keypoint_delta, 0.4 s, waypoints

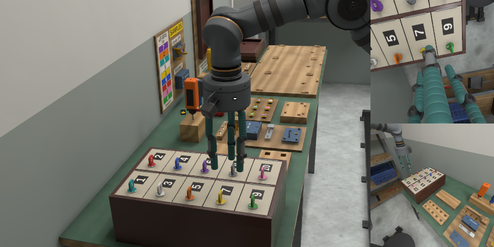R 65 511 909, 0 100 -1, 97 0 24, 50. Base. Camera 755, -3 41 91, 100 6 0

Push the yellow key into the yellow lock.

done
